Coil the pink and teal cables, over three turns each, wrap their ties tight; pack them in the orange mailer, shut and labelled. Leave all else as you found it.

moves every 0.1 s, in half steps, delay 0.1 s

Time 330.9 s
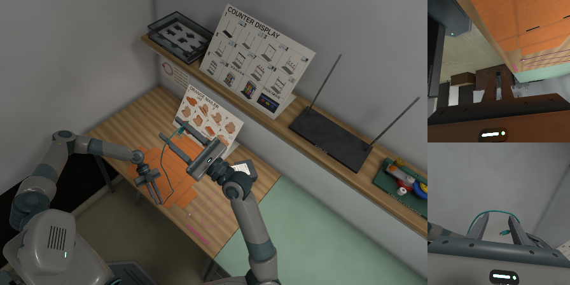C555 R483667377422483560562474574057e564735280 L470848393547557432582500557010e356788437

R445546365502470506500e508592484 L529472622
R456556369502466506500e501616502 L512464620
R471568375502464506500e492638516 L497454619
R483574377502460506500e482656529 L482444620
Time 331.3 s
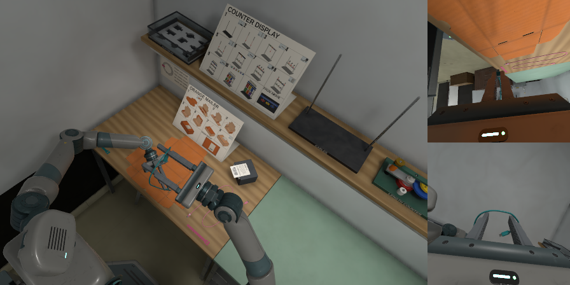C555 R473675355414480547550477583057e566747274 L476845413547557432582500557010e364786439

R496586381501456504500e470666536 L471434619
R508594387501454502500e458666540 L461426616
R520600398499450498500e445660553 L452420608
R530606408496450495500e442640545 L448416599
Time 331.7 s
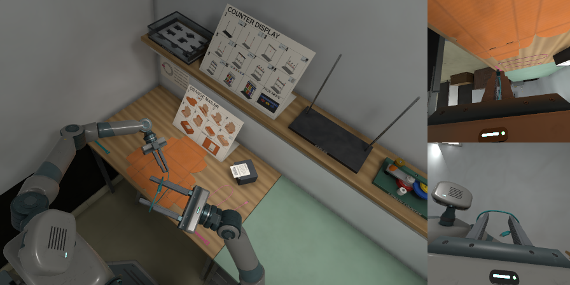C555 R471689335406477526530478593057e562773278 L473834434547557432582500557010e367779441

R538612422494448489500 L443412590
R546616432491446482500 L440408582
R550622441488446471500e465556533 L438400574
R553624451486448465500e459548558 L439398565
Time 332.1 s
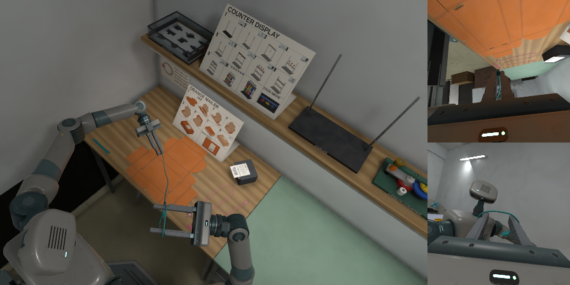C555 R477708321402482498502482598057e554794283 L464820451547557433582500557010e366771443

R539592469489462470500e464536558 L456424544
R522552486e478518540 L476460521
hold
hold
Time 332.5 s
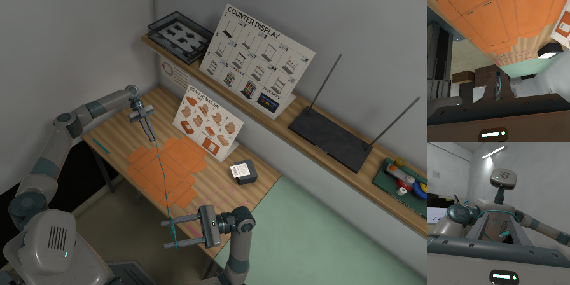C555 R484724315403496476476491597057e548800290 L456806461547557433582500557010e365764444

L499496496
hold
hold
hold
